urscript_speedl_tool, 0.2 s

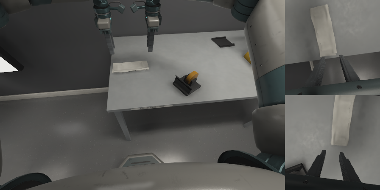R 42 363 599, -1 100 4, -10 -4 99, 42. L -173 363 578, -1 100 3, 10 3 -99, 45. Base. Head -6 54. Camera 1385, 0 82 58, 100 0 0

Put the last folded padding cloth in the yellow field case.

speedl(in_tool([0.011, 0.000, 0.042, 0.02, 0.00, 0.00]), a=5) # right
rq_move(171) # right
speedl(in_tool([-0.014, 0.004, 0.042, -0.03, 0.00, 0.00]), a=5) # left
rq_move(166) # left
set_base([0.000, 0.000, 0.00])
set_head([0.00, 0.00])
